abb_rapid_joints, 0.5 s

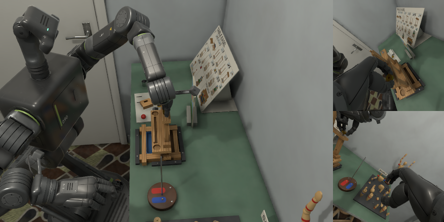R joints 147 104 -114 136 -90 57 -167, 371 -314 311, 38 18 -91, 82 38 42, 46, tips 15 16 124, 24 77 125, 6 77 125, -10 40 66, -21 39 59. L joints 134 -1 -125 75 129 -112 165, 442 73 302, 2 3 -100, 34 -94 -3, 16, tips 15 -31 124, 23 -60 125, 7 -64 124, -10 -43 56, -22 -42 51. Torso joints 275. Base. Camera 647 -621 1021, -20 68 -71, 96 28 0
T_ROB_R: MoveAbsJ [146.9,104.2,-114.1,135.7,-90.2,57.4,-167.0], vmax, fine, tool0;
T_ROB_R: g_MoveTo 46.1;
T_ROB_R: Set_thumb [14.6,16.2,124.4];
T_ROB_R: Set_index [23.8,77.2,125.3];
T_ROB_R: Set_middle [6.5,77.4,125.3];
T_ROB_R: Set_ring [-9.6,40.5,66.1];
T_ROB_R: Set_little [-21.4,39.3,59.4];
T_ROB_L: MoveAbsJ [133.8,-0.6,-124.7,75.4,128.9,-111.7,165.2], vmax, fine, tool0;
T_ROB_L: g_MoveTo 16.3;
T_ROB_L: Set_thumb [15.2,-31.0,124.0];
T_ROB_L: Set_index [23.4,-60.2,125.4];
T_ROB_L: Set_middle [6.7,-64.5,124.4];
T_ROB_L: Set_ring [-10.0,-42.9,56.0];
T_ROB_L: Set_little [-21.7,-41.6,51.1];
Set_torso [274.6];
Set_base [0.0,0.0,0.0];

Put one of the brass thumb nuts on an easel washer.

T_ROB_R: g_MoveTo 45.7;
T_ROB_R: Set_thumb [14.7,16.1,124.4];
T_ROB_R: Set_index [23.8,77.4,125.3];
T_ROB_R: Set_middle [6.4,77.4,125.3];
T_ROB_R: Set_little [-21.2,39.4,59.4];
T_ROB_L: MoveAbsJ [133.2,-0.5,-125.0,76.4,128.5,-110.7,166.1], vmax, fine, tool0;
T_ROB_L: g_MoveTo 1.5;
T_ROB_L: Set_thumb [17.5,-39.3,122.0];
T_ROB_L: Set_index [22.6,-52.5,122.6];
T_ROB_L: Set_middle [6.7,-63.6,124.4];
T_ROB_L: Set_ring [-10.2,-43.2,55.9];
T_ROB_L: Set_little [-21.4,-41.5,51.0];
Set_base [0.1,0.0,0.0];
